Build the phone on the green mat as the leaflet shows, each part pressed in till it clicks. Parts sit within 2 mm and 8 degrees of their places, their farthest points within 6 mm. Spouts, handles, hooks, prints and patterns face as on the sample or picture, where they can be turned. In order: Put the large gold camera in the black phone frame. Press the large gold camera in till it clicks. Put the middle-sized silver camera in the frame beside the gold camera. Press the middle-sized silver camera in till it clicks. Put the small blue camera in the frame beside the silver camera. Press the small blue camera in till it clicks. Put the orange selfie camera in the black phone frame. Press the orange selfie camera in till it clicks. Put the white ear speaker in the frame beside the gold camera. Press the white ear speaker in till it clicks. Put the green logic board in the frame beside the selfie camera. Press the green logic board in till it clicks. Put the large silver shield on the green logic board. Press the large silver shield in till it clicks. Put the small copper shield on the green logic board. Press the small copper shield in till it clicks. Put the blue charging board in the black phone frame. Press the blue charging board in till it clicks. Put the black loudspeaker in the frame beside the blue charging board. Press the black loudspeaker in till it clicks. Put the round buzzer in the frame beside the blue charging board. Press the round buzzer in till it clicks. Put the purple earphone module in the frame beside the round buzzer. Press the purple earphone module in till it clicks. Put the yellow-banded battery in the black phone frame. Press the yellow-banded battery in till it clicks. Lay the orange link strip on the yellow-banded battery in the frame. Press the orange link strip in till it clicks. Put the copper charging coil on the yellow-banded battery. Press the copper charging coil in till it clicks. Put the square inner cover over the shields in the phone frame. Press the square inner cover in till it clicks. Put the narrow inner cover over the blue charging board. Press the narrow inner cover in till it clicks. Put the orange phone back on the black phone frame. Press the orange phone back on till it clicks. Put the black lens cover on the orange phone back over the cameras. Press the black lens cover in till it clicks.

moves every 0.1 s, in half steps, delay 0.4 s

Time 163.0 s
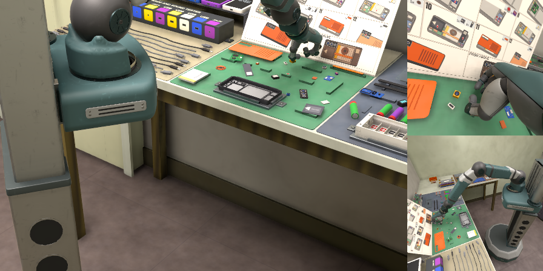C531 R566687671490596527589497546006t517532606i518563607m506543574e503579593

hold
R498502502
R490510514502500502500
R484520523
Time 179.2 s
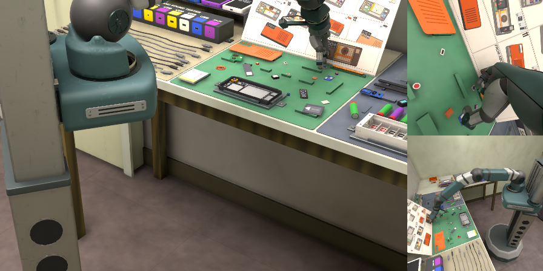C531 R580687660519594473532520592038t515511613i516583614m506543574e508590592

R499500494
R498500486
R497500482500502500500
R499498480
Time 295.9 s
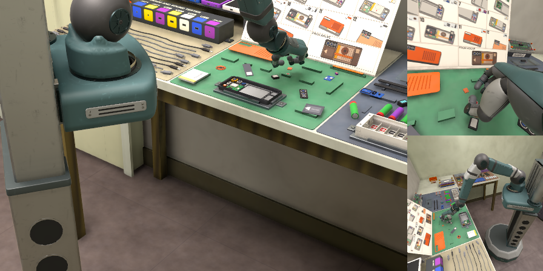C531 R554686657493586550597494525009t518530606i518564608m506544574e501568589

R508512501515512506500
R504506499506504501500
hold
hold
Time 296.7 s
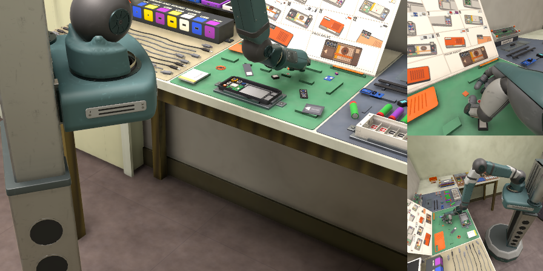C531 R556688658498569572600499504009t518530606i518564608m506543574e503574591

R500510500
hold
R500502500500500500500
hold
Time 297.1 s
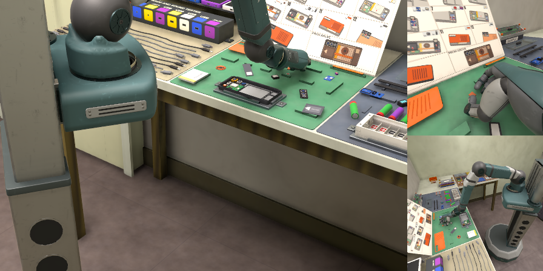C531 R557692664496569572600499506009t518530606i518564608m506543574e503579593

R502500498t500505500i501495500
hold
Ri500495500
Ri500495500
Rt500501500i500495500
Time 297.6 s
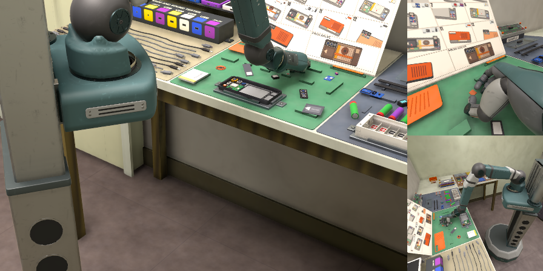C531 R557693664496569573600499506009t518530606i518564608m506543574e504580593

Rt500502500i501495499
Rt500503500i501495499
Rt500503500
Rt500503500
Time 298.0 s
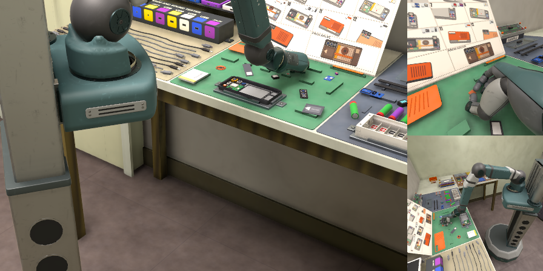C531 R557693664496569572600499506001t518535606i518558608m506543574e504580593

Rt500504500i500499500
Rt500504500
Rt500504500
Rt500501499i500498499
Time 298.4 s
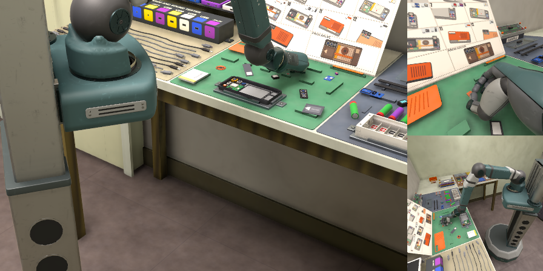C531 R557693664496569572600499506000t518537606i519552607m506543574e504580593

Rt500503498i501495498m500500497
hold
R500498500t500505497i501495497m500500497
R500486500t501507496i501494496m500500497
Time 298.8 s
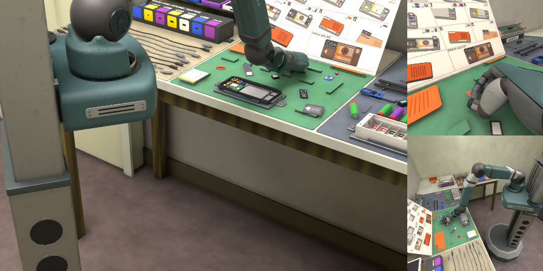C531 R557693664496569572600499506000t518540607i519552608m506543574e504580593

R500474498t500502499i500498499m500500497
R500476488500502500500t500501499i499499499m500500497
R500484478i499499499
R501494471500504500500t500498499i500502499m500499500
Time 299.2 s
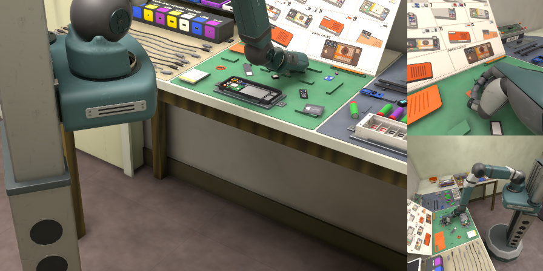C531 R557693664496569572600499506000t518540606i520551608m506543571e504580593

R503498471t500493501i499509500m500499503
R501500480500502500500t500490502i498513501m500500505
Rt500491502i498511501m500501506
Rt500495500m500501504
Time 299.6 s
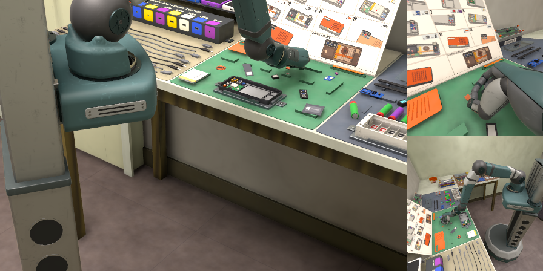C531 R557689661497569572600499505000t518540606i519551608m506543568e503576592

Rt500498499
Rt500502499i500499500
R501498504489492494500t500504498i500496498m500500499
R501498508480482487500t500501500i500499500m499500500
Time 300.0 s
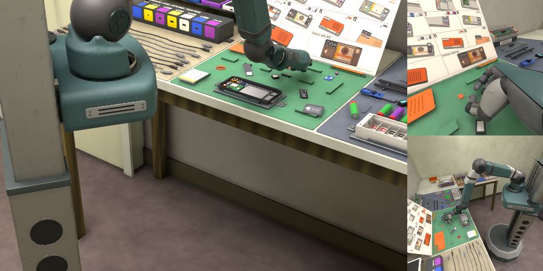C531 R557688657498569573600499503007t517531608i518563608m506543573e504574590

R502498510473478484500t500502499i500498499m500500499
R501498508473478484500t500498500i500500501m500500501
R502496510473476484500t500499500
R501498508473476484500
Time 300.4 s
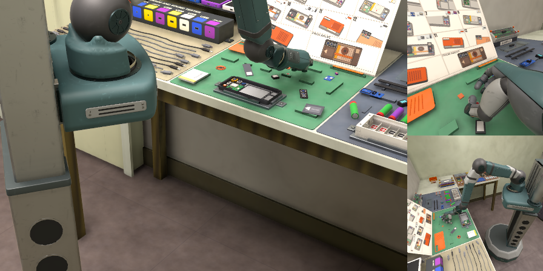C531 R557688657498571571600498505008t517531606i518564608m506543574e504574590

R501498508473476484500
R501498508475476484500
R500498510475474486500
R500496510475474486500
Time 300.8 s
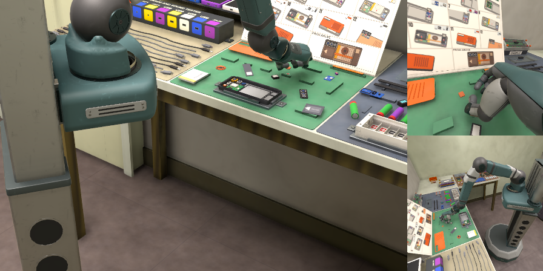C531 R558688659497583555597489522007t517531606i518563608m506543574e503572590

R499496508475474486500
R501498508477474486500
R501500508477474486500
R500498510477472486500
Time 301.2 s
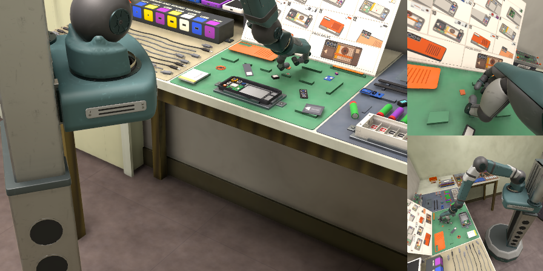C531 R558689660498593538590485542007t517531606i518563608m506543575e502571590

R500498510475472486500
R500498510478472488500
R499500508478472488500
R499500508478472488500
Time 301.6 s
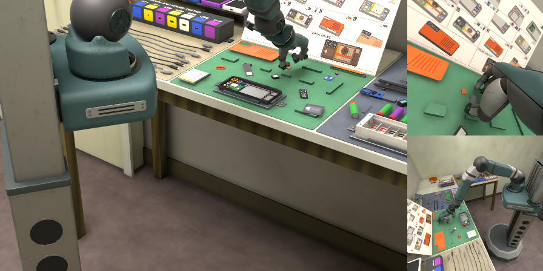C531 R558689661502598521578485560007t517531606i518563608m506543575e501571591

R500500510480472487500
R500504510482474489500
R499502506488482492500
hold
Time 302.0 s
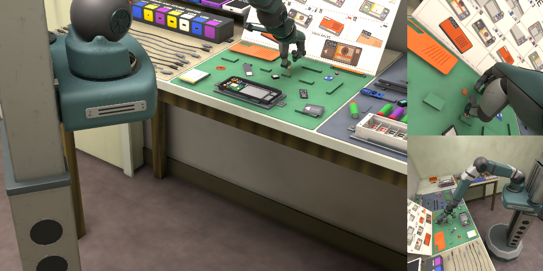C531 R559688662509599505563490577007t517531606i518563608m506543575e500572592

R500498500
hold
R500502502
R493512505
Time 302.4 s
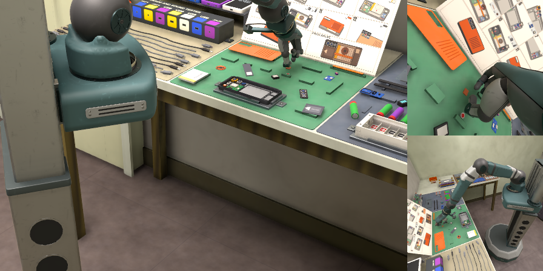C531 R559689664517598495548497588007t517531606i518563608m506543575e500573593

R487522506500498502500
R489522504
R496518501
R500508500500500500500
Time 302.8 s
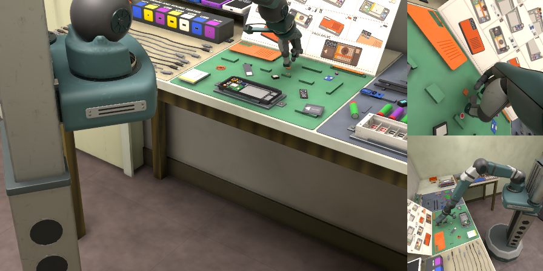C531 R559689664517598495547497588007t517531606i518563608m506543575e500573594

R500502500
hold
hold
Rt500505500i500495500
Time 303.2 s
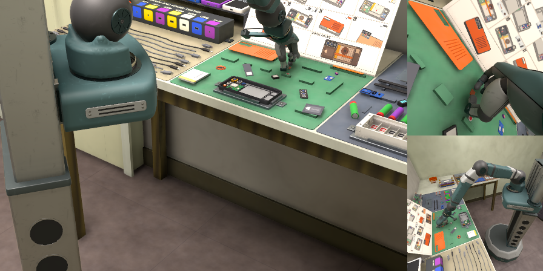C531 R557693665516598495547497588007t517531606i518563608m506543575e500576595

hold
Ri501495500
Ri501495500
Rt500499499i500498498m500500499
Rt501501498i501496497m500500497
hold
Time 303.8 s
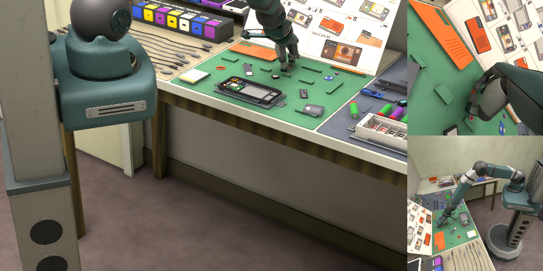C531 R557693665516598495547497588003t517534606i518560608m506543575e500576595

Rt501504498m500500497
Ri500496499m500500497
Rm500500497
Rt500503499m500500497
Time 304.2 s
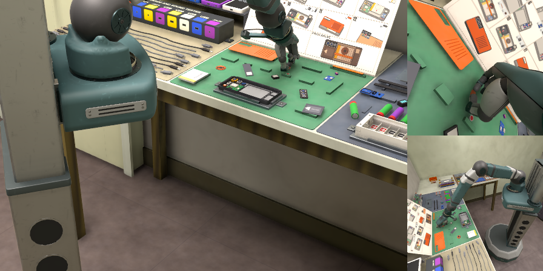C531 R557693665516598495547497588003t517533606i518558608m506543573e500577595

R500500500497494496500
R500500500494482487500t500502499m500500497
R498502500491474481500i501497499m500501498
R498502500490472479500
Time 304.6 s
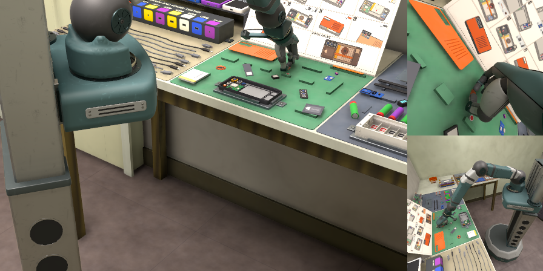C531 R557693665516598495547497588002t518534606i518558608m506543569e500576595

R498502500492472477500
R498502498492474477500
R498502498495480481500t500501499i500499499
R498502498496490490500t500499500i499500500
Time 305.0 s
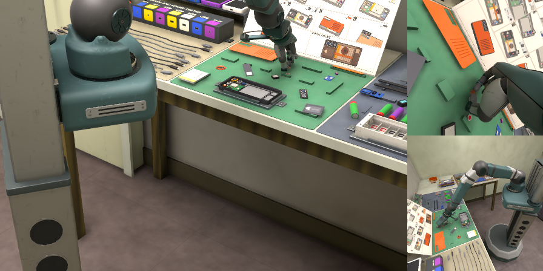C531 R557693665525597493537497593003t518533606i518558608m506544566e499576595

Rt500497500i500502500
Rt500495500i500504500
R500502500500500500500t500498500
hold
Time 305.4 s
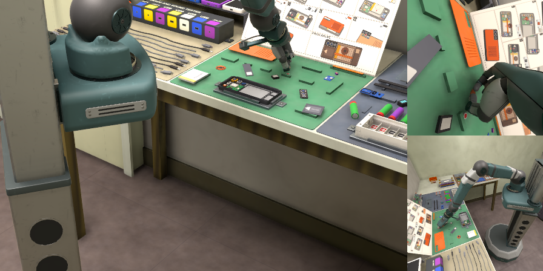C531 R558693665540591494519498598003t518533606i519558608m506544566e499576596

Ri500503501
hold
hold
R502490500i499503501
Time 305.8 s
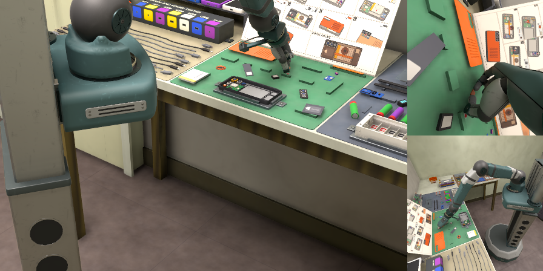C531 R557693665541591494518499598008t518530606i519561607m506544566e499576596

R502482498500502500500i499501500m500499508
R501476494507510505500t500503499i500497499
R498480488514520512500t500505498i501494497m500500503
R500486486519526515500t500501500i500499500m500500502
R500494486519528517500m500500502
R500496488521528517500
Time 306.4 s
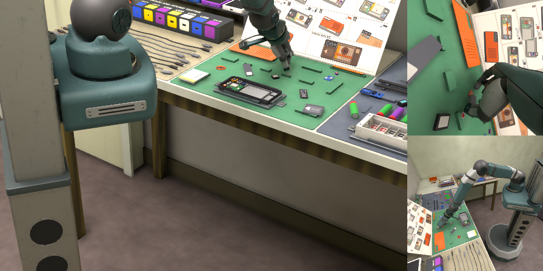C531 R557691665541591494518498598008t518530606i518564608m506544568e498574595

R499498492521528517500
R501500494521526517500
R501502494521526517500
R501502494521526517500
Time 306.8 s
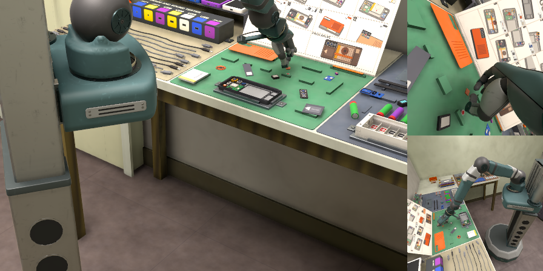C531 R557688663532595499535489593004t518533606i518561607m506543573e498571593

R501502494521526519500
R501500494523526518500
R501500494523526518500
R499500494523524518500
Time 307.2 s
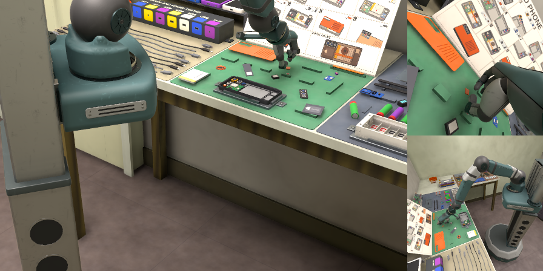C531 R556688662521597509554481582006t518532606i518562608m506543574e499570592

R499502494523524518500
R499502496523524518500
R501502496523524518500
R501502494523524518500
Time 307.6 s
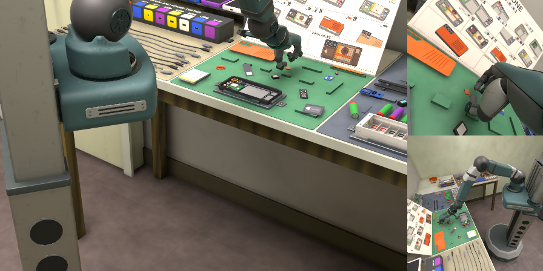C531 R556688661511597522571477566006t518532606i518562608m506543574e500570592

R499502494523522518500
R499500494523522518500
R499502494523522518500
R501502494525522518500
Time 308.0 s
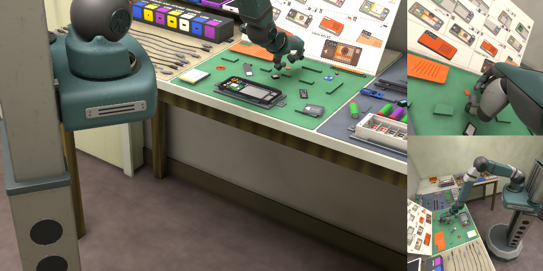C531 R555688661504593537584477549006t518532606i518562608m506543574e501571591

R501502494525522518500
R499502494526522520500
R499502494526522520500
R499502494526520520500
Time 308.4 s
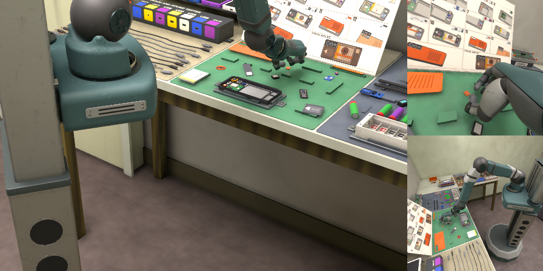C531 R555688660499585552594482530006t518532606i518562608m506543574e502572591

R499502494523518518500
R499502496514512512500
hold
hold
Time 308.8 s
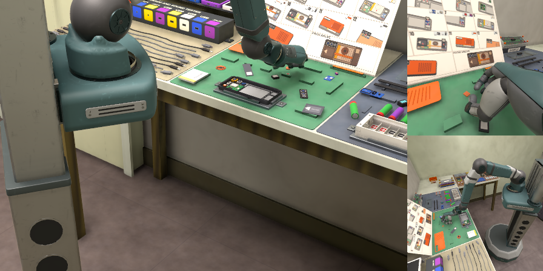C531 R555688660498574568599492512006t518532606i518562608m506543574e503574591

R503502520491494497500i500501500
R508504537481488497500
R508512533479486497500
R505518517482490499500
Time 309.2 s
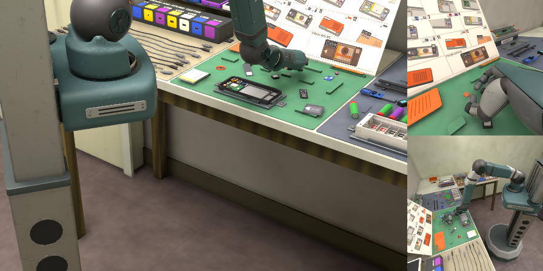C531 R555688659498566576600500503006t518532606i518562608m506543574e503576592

R503518506490494500500
R502514502
hold
R500502500
